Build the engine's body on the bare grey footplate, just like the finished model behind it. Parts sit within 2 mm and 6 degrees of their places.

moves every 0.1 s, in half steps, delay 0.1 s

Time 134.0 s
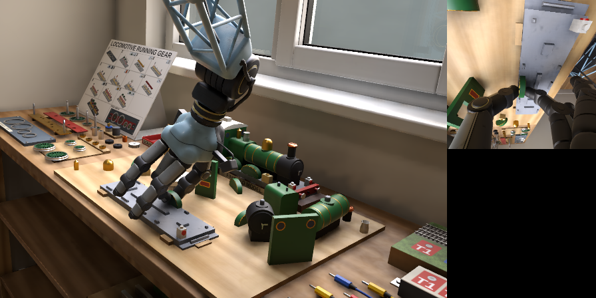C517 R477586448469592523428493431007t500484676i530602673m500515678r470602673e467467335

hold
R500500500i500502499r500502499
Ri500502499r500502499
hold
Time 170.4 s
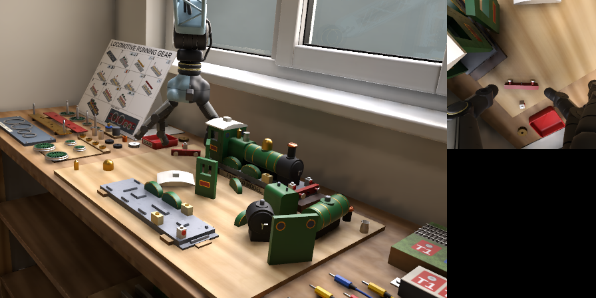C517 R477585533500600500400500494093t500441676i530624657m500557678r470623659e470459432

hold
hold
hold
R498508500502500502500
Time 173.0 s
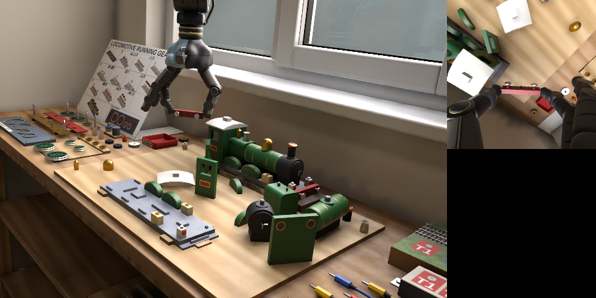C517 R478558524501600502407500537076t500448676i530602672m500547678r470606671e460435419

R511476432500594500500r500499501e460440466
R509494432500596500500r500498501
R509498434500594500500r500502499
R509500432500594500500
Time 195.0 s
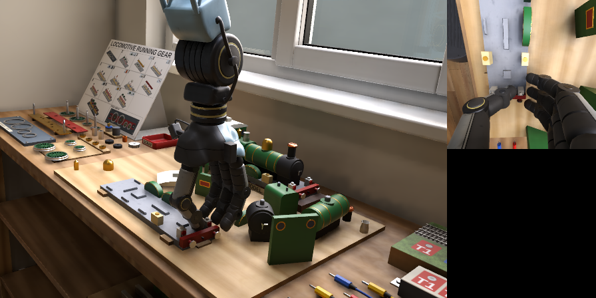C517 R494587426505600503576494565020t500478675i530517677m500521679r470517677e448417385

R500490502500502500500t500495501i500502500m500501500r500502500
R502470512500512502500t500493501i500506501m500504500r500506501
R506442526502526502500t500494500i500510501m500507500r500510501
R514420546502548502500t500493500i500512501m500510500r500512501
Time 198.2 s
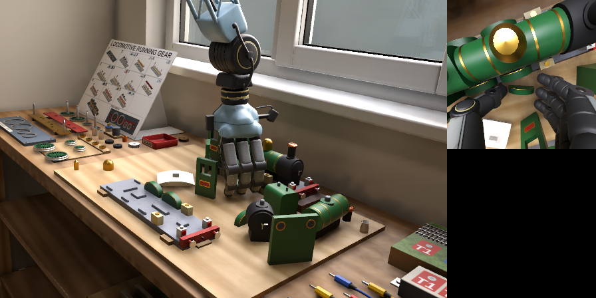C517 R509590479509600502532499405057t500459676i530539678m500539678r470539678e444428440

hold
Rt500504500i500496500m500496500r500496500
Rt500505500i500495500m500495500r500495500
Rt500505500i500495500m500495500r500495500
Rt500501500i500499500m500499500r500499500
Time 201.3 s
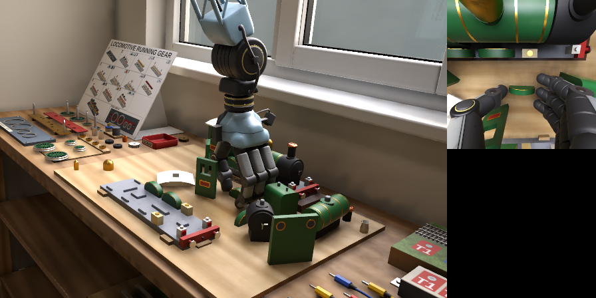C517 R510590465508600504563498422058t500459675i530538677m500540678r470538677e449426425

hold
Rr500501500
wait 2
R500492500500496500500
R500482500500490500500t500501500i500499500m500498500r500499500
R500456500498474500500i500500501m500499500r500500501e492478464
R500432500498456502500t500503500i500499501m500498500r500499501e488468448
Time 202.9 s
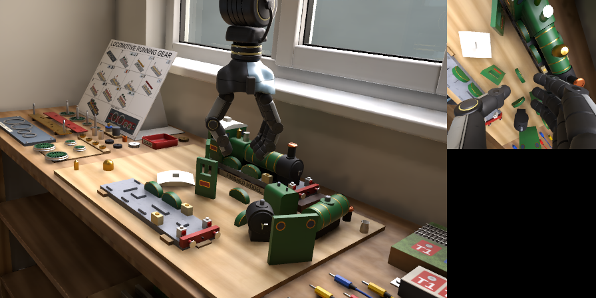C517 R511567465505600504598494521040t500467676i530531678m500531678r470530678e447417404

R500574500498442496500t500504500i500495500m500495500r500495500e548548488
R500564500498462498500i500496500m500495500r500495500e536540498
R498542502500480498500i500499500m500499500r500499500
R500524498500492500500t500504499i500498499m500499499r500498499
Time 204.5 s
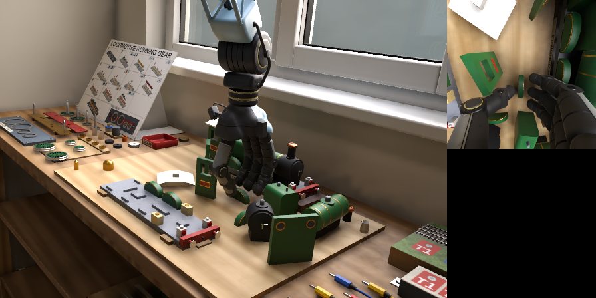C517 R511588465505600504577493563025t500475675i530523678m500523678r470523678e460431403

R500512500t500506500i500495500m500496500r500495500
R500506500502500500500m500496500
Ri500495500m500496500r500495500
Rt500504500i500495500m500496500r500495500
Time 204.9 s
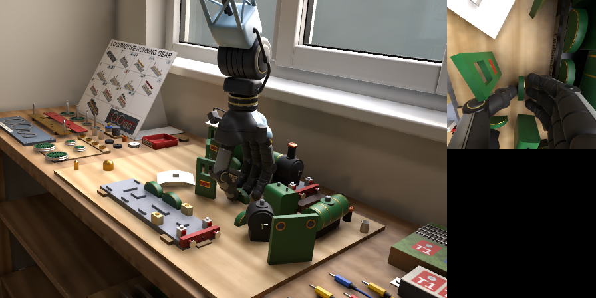C517 R511590465505600505577493563015t500480675i530518678m500519678r470518678e460432403

Rt500504500m500496500
Rt500501500i500499500m500499500r500499500
Rt500506498i500497499m500497499r500497499
R498496500t500501500i500499500m500498500r500499500
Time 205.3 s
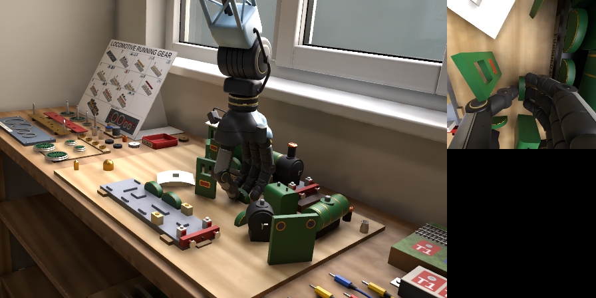C517 R511590465505600505577493563010t500482675i530515678m500516678r470515678e460432403

R498490500t500503499i500498499r500498499
R500474500t500505498i500497499m500496499r500497499
R500452500t500508497i500496498m500495498r500496498
R496430498t500506498i500497499r500497499
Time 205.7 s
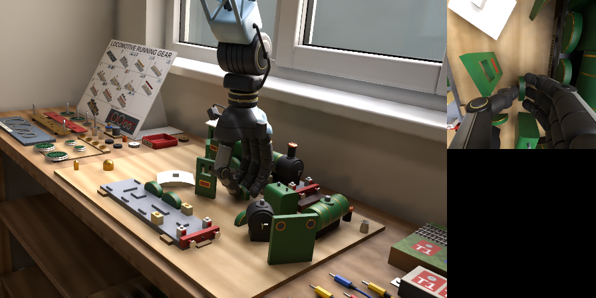C517 R511587466505600505577493563008t500484675i530513677m500515678r470513677e459431403

R490416494
R476416486e452446468
R456424474500500500500e442440464
R430446457500498500500t500504499r500499500e434438463
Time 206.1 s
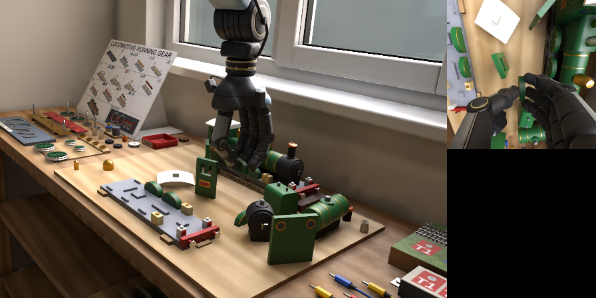C517 R506569463506600505577492563007t500485675i530512677m500515678r470512677e448418396

R410470445e430440467
R397502439502498500500e438450475
R391530433502498500500i500499500e448460486
R389552431502496500500t500503499e464474500
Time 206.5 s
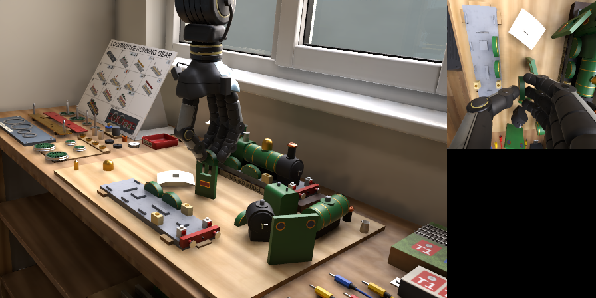C517 R487567451507600507576490564007t500485675i530512677m500515678r470512677e435407391

R393568435500496500500m500496499e480486518
R404570443500498500500e492496534
R422564455500498500500t500502499e500502546
R446546470i500499500r500500501e502504546
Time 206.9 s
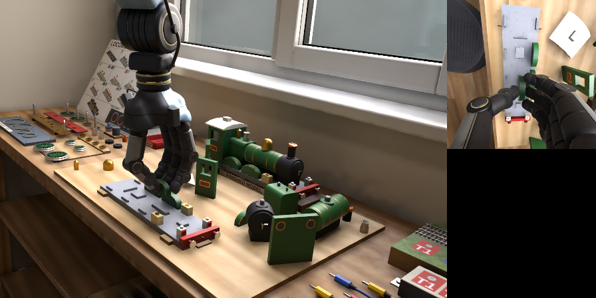C517 R467581440507599508575489565007t500485675i530512677m500515678r470512677e432405397

R470528482e502504534
R488512492m500497498e502502518
R496504496500500500500e502500506
Rt500501500i500500501m500497499e502500502
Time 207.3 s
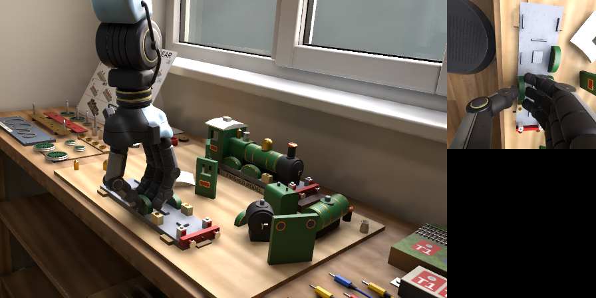C517 R463584437507599508575490566008t500484675i530512677m500515678r470513678e433406402

Ri500501500r500500499
Rm500497499
Rm500498499
R502500500498504504500r500501500
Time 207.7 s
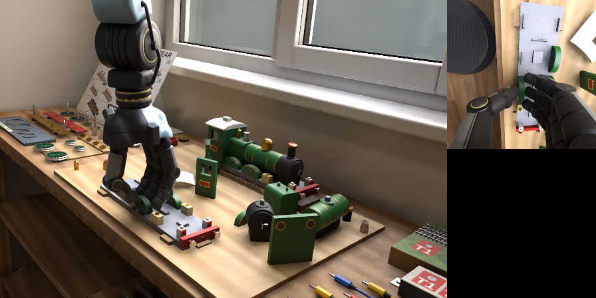C517 R463584437507599508575489566008t500483676i530513677m500515678r470513677e433406402

R502502500496508508500i500499500r500500501
R502504498496510510500t500502499r500499500
R500506498498508508500t500503499m500497499
R500508500498504506500i500499500
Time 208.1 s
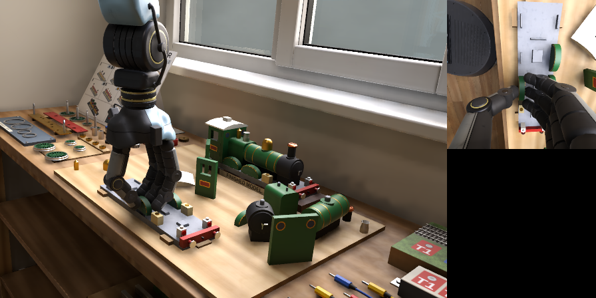C517 R463585437502600505579495562008t500484675i530513678m500515678r470513678e436408398

R500508500
R500508500
Rt500502499
hold
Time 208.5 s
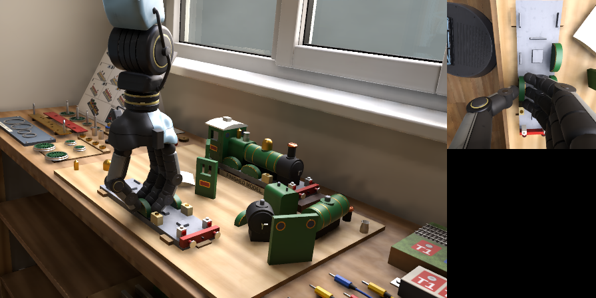C517 R463586437501600505579496561008t500484675i530513678m500515678r470513678e438409398

hold
R500504500t500501500m500499500r500499500
Rt500501500m500500501r500499500
R500504500t500499500i500501500m500501500r500501500
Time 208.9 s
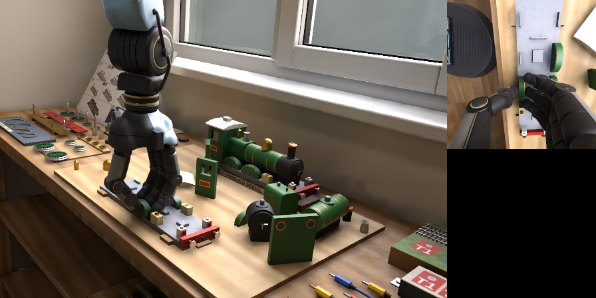C517 R463587437501600505579496561008t500483676i530512678m500515678r470513678e438409398

hold
Rt500499500i500502500m500502499r500502500
Rt500498500i500502500r500502500
Rt500497500i500503500m500503500r500503500
Rm500502500
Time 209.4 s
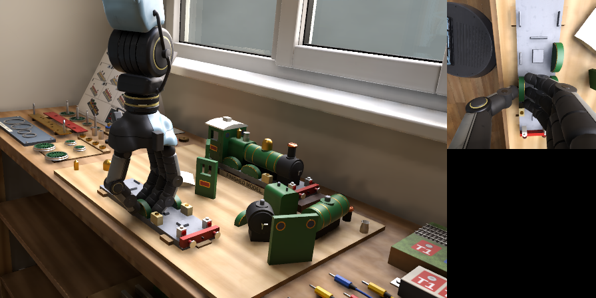C517 R463587437501600505579496561012t500482676i530514678m500517677r470516678e439410399

Ri500504500r500503500
hold
hold
hold
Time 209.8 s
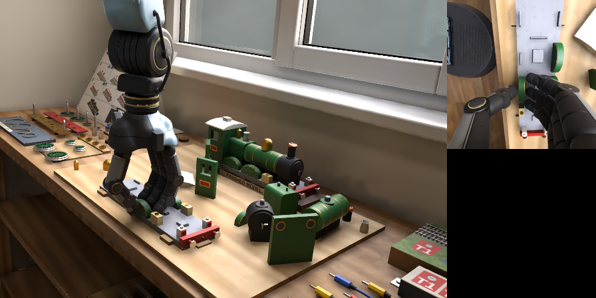C517 R463587437501600505579496561015t500480676i530518678m500518678r470518678e439410399

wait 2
R500492498t500496500i500504500m500504500r500504500
R502480498t500492500i500507500m500508500r500507500
R510460498t500493500
R524446500e474480446
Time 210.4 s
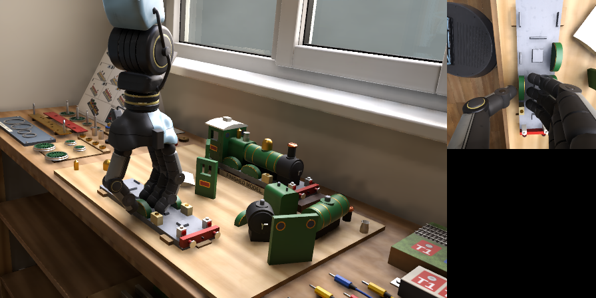C517 R464586437501600505579496561022t500477676i530522678m500522678r470522678e437409397

R552448500500498500500
R576464499500496500500
R586482501498494500500
R580494501
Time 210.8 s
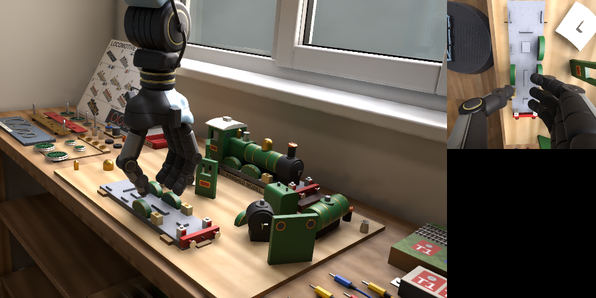C517 R475576437501600504578496563031t500472676i530525678m500526678r470526678e436408386

R556500500500498500500
R532500500
R512500500
hold
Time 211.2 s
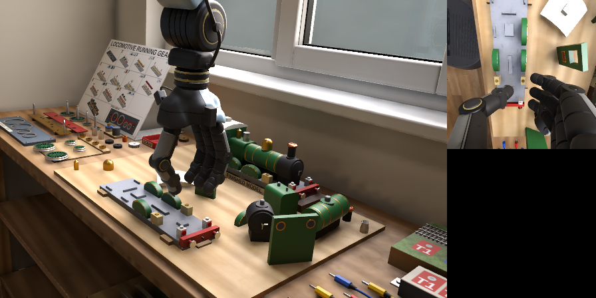C517 R485575437501600504577497564031t500472676i530526678m500526678r470526678e440411384

hold
hold
Rt500499500i500501501r500501500
Rt500490503i500515504m500509503r500514503
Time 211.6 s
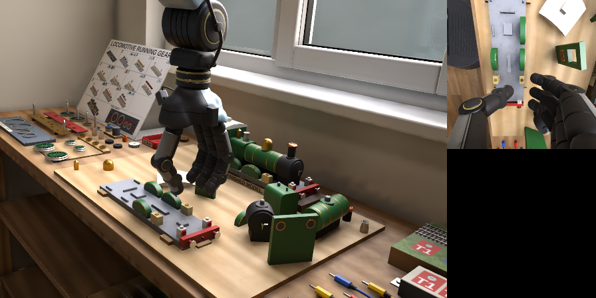C517 R485575437501600504577496564031t500472676i530526678m500526678r470526678e440411385

Rt500471507i500539506m500530506r500540506
Rt500449504i500571495m500548504r500571495
Rt500445497i500574483m500549498r500574483
Rt500462494i500551481m500538494r500552481
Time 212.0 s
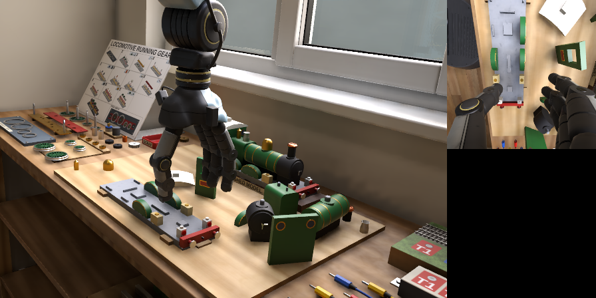C517 R485575437501600504577496564100t500439683i530578682m500562684r470578682e440411385

Rt500480495i500525485r500526486
Rt500489496i500514490r500516489
Rt500492497i500513490r500511491
R500498498t500498499m500499500
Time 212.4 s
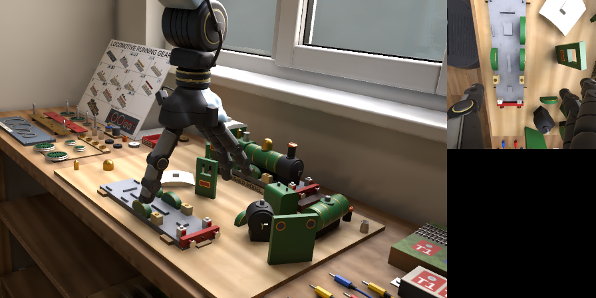C517 R485575437501600504577496564152t500409676i530621661m500590678r470621660e440411385

R502492498t500503499m500495500
R508486500500498500500t500505500
R524478500t500504500m500496500
R542472500500498500500t500504500m500496500
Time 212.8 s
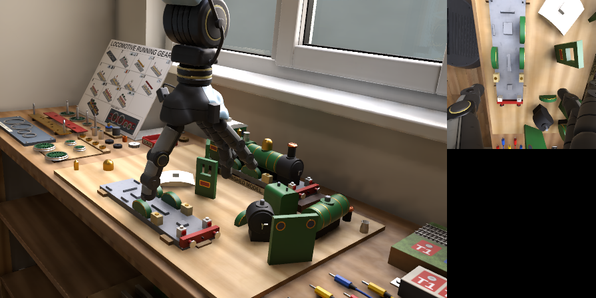C517 R487573437501600504576496565149t500412676i530625657m500585678r470624657e439410383

R564478501498496500500t500504500m500496500e520518478
R584490499t500505500m500495500e536532478
R602500499500494500500t500507500
R610500499500494500500t500509500m500495500
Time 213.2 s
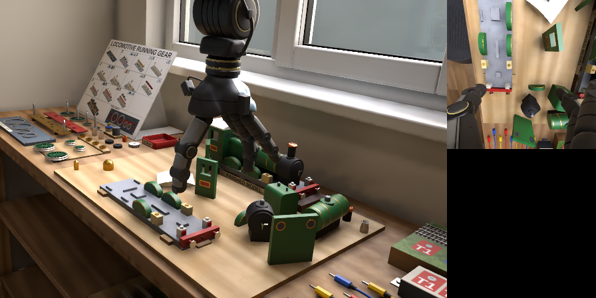C517 R500570436501600503575497566139t500417676i530625657m500580679r470624657e443413380

R614498499t500509499m500493499
R614500499498496498500t500507499m500495499
R614502499498494498500t500502500m500496500
R612500499498494498500t500499500m500496500e552560496
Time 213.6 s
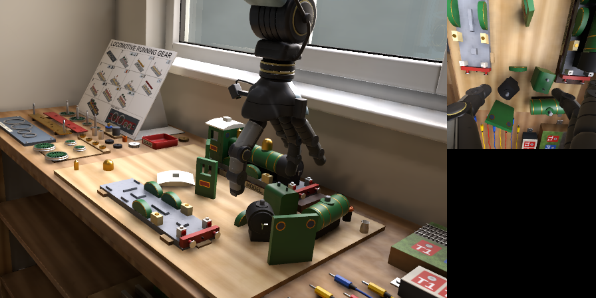C517 R523570436501600503572498569123t500427676i530625657m500573678r470624657e453423378

R606500499500494498500t500499500m500497500e548558496
R596500499500494498500t500501500m500499500e542554502
R576500501t500504501i500499501m500494501r500499501e532542508
R556502500t500501500i500500499m500499500r500500499e524534506
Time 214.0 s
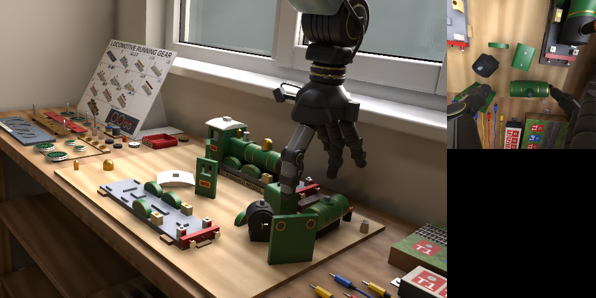C517 R544570436500600502569498572120t500426676i530625657m500570678r470624657e463435378

R534506498t500501500i500499500m500497500r500500499
R516510500500498498500t500501499i500501499m500502499r500501499
Rm500502500
Ri500503497
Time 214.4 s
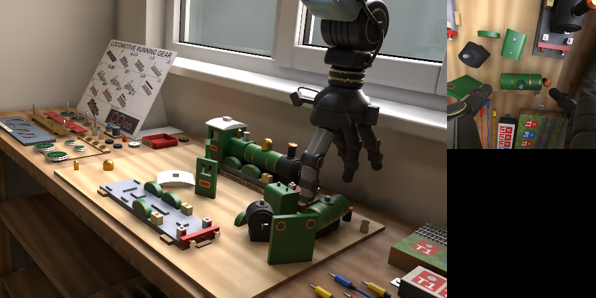C517 R550572436501600502569498573116t500428676i530621661m500568678r470625657e467441379

Ri500504496
R500500500
hold
R500506500
R500518500
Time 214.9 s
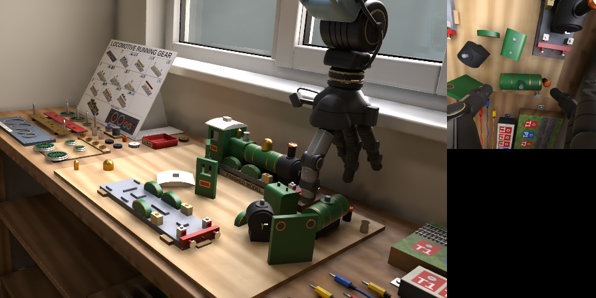C517 R550572436501600502569498573118t500429676i530621660m500570678r470625657e467441379

R500530500500500498500
R500536500
R500534500
R500534500
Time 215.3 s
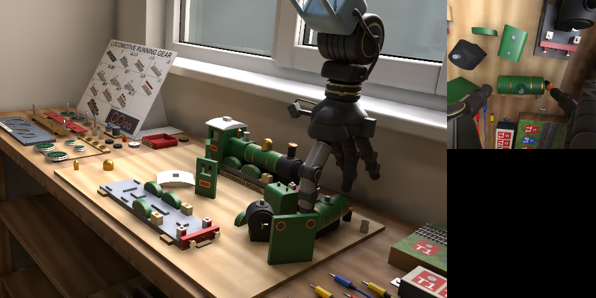C517 R550578436502600502569497573118t500429676i530621660m500570678r470625657e469444380

R502530500t500504500i500504497m500497500
R500522500t500505500m500493500
R500510500m500490500
Rt500503500m500495500
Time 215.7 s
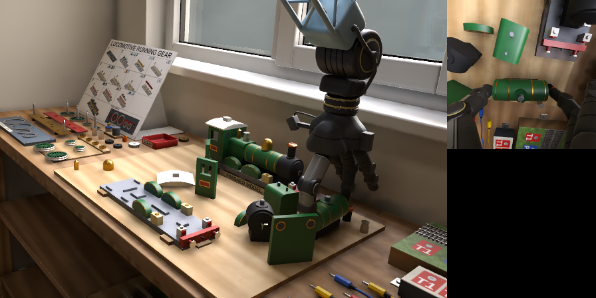C517 R550583436502600502569497573108t500432676i530624658m500564678r470625657e471447380

R500500500m500495500
Rt500502500
Rt500503500m500498500
Rt500505500
R500496500t500502500m500496500
R498488500t500507501i500495504m500487500r500495504
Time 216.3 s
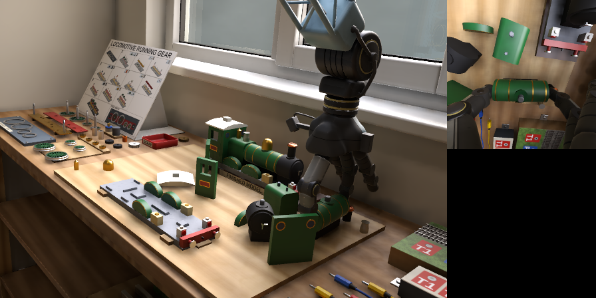C517 R550583436502600502569497573102t500435675i530625657m500560678r470625657e471447380

R490470500500506500500t500512501i500493506m500479499r500493506
R476444502500516500500i500493506r500493506
R450424504500530500500i500492506m500484499r500492506e454428502
R422418505500546500500t500509500i500492506m500488499r500492506e434408507
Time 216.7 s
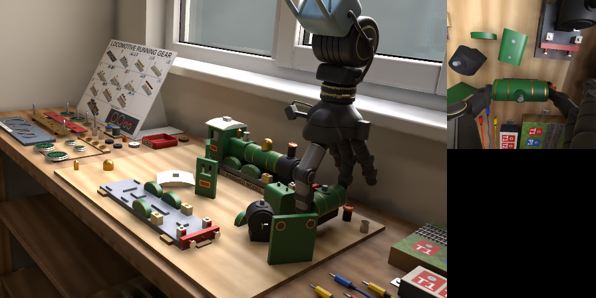C517 R547576436502600502574497568099t500435676i530618663m500557678r470618662e468442380

R396430505500562502500t500506500i500492506m500492500r500492506e422400517
R378450507500574502500t500504500i500492505m500494500r500492505e416400533
R366472509500580502500t500503500i500496503m500495500r500494504e414410541
R360488509500584502500t500503500i500500499m500496500r500498501e416420547
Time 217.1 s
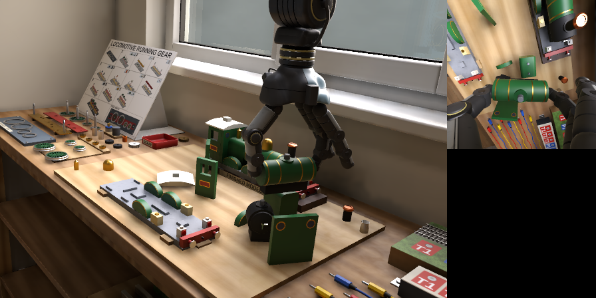C517 R526563437503600501596497529100t500435676i530608670m500558678r470608669e453422384

R360500509500584502500t500503500i500504497m500497500r500504497
R362508509500584504500t500502500i500506496r500507495
R364522509500582504500i500507495r500508495
R368540509500580502500t500503500m500495500
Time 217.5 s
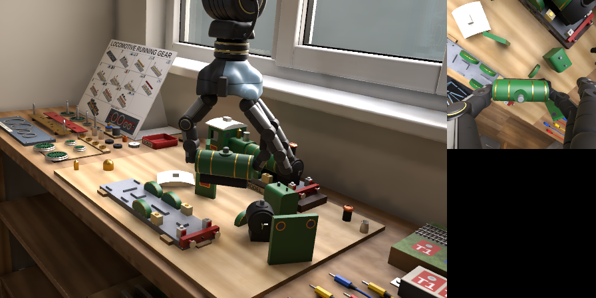C517 R498564439502600500596498471101t500435676i530613666m500559678r470612667e436407394

R380554509500572502500t500504500i500501499m500494500r500501499
R400560507500560502500i500498501r500498501
R428552503500544502500i500497502r500497502
R458534502500526500500i500497502r500497502
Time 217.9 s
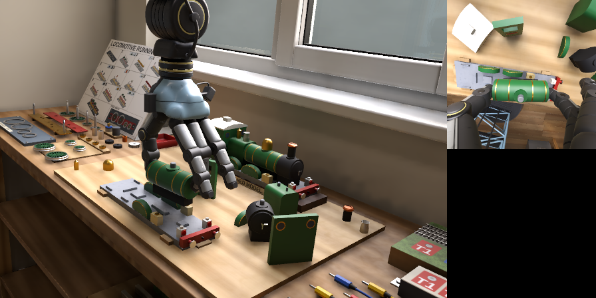C517 R476574440501600500572499431100t500435676i530614665m500559678r470614665e428403406

R482516502500512500500i500498502
hold
R498500500
hold
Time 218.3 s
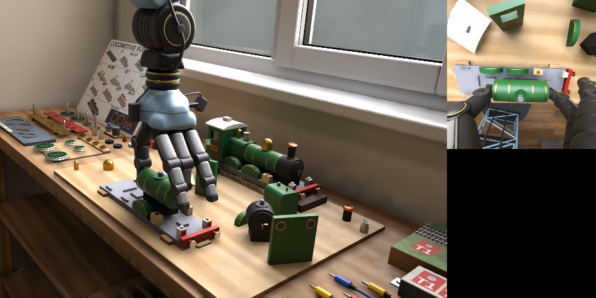C517 R472578441501600499566499425100t500435676i530612667m500559678r470611667e428404411

hold
R502500500
R502500498
R502502496
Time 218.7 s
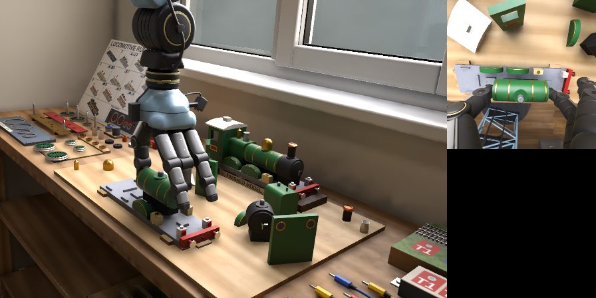C517 R472578441501600499566499425100t500435676i530612667m500559678r470611667e428404411

R500504496
R500508498
R500508500
hold
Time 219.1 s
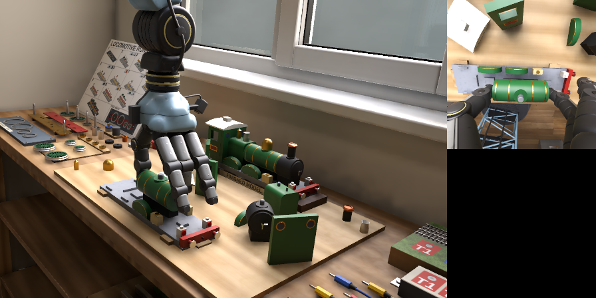C517 R472579440501600499566499425100t500435676i530612667m500559678r470611667e429405411

R500502500
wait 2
R500500500
hold
Ri500501499r500501500
R500500500t500502500m500497500
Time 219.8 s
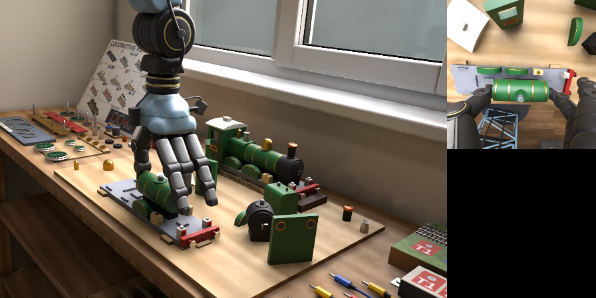C517 R472580440501600499566499425100t500435676i530612667m500559678r470611667e430405411

R500502500t500501500i500500501m500500501r500499500
R500504500t500499500m500501500r500499500
Ri500499501
Rt500498500m500501500
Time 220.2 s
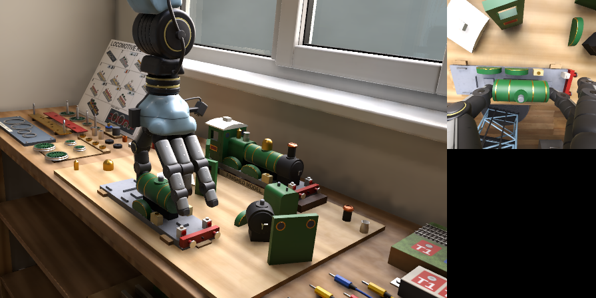C517 R472580440501600499566499425104t500434676i530611668m500561678r470612667e430406412

Rt500498500m500501500
Rt500495500i500501499m500505500
Rt500494500i500507495m500507500r500507495
Rt500496500i500510492r500510493
Ri500510492r500510493
Rr500507495
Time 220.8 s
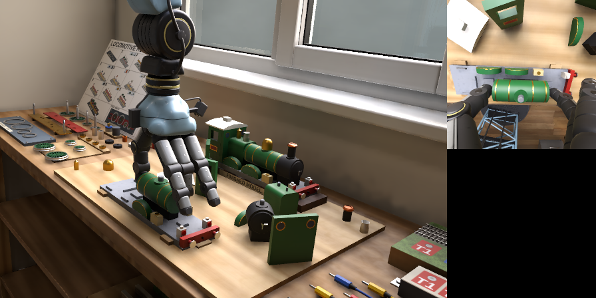C517 R472580440501600499566499425115t500429676i530618663m500567678r470621660e430406412

Rt500500501r500503497
R500496500t500500501i500505496
R500490500t500501500i500505496r500503497
R500476500r500503497
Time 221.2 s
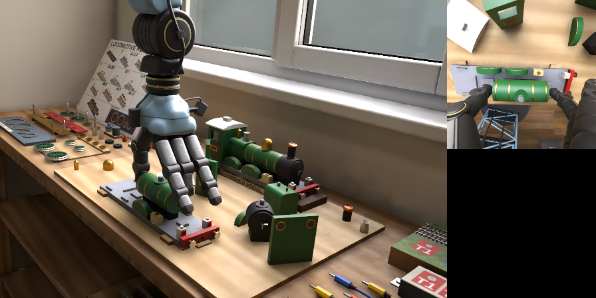C517 R472580440501600499566499425115t500429676i530622659m500568678r470620661e430406412

R502464498t500502500m500499500r500505496
R508454496498496502500t500501500i500501499m500498500e474480470
R518454494498490502500t500505501i500499500m500492501r500502498
R536462490500482500500t500502500i500502498m500498500r500503497
